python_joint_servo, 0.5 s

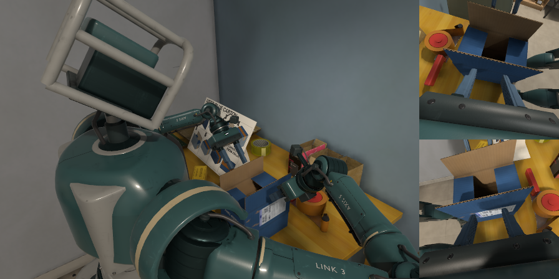R joints 72 49 -76 111 -79 58 -35, 429 -59 222, 2 67 -74, 100 -1 1, 50. L joints 49 54 -45 107 -79 76 -48, 438 150 221, 0 -68 -74, -100 0 0, 50. Torso joints 396. Base. Camera -84 -494 756, 48 74 -46, 82 -57 -7
right.servo_j([1.251, 0.852, -1.326, 1.933, -1.374, 1.005, -0.617])
right.gripper.move(0.050)
left.servo_j([0.852, 0.934, -0.791, 1.868, -1.372, 1.326, -0.844])
left.gripper.move(0.050)
torso.move(0.396)
base.move(0.000, 0.000, 0.000)

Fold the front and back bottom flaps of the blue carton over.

right.servo_j([1.262, 0.766, -1.353, 1.946, -1.460, 0.974, -0.494])
left.servo_j([0.870, 0.873, -0.824, 1.893, -1.422, 1.312, -0.780])
